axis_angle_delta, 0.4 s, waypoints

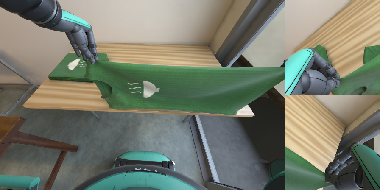R 409 -438 1073, -1 0 -100, 100 0 -1, 0, tips 15 39 125, 22 53 126, 4 53 126, -13 47 122, -28 49 109. L 416 182 1077, -3 0 -100, -100 -2 3, 0, tips 15 -39 125, 21 -52 126, 4 -49 126, -12 -47 121, -28 -49 109. Base. Head 3 46. Camera 144 4 1260, 58 4 -81, 5 -100 -1

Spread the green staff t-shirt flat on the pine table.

right position: 0.0 0.0 0.9; thumb: 0.7 4.6 -2.7; index: -0.3 -2.5 -1.3; middle: 0.1 -1.4 -0.8; ring: 0.0 0.0 0.0; little: 0.0 0.0 0.0
left position: -0.1 0.0 1.0; rotation: 0.08 -0.98 -0.19 0.3; thumb: 0.7 -4.3 -2.6; index: -0.3 2.7 -1.4; middle: 0.1 1.4 -0.8; ring: 0.0 0.0 0.0
base: 0.0 0.0 0.0
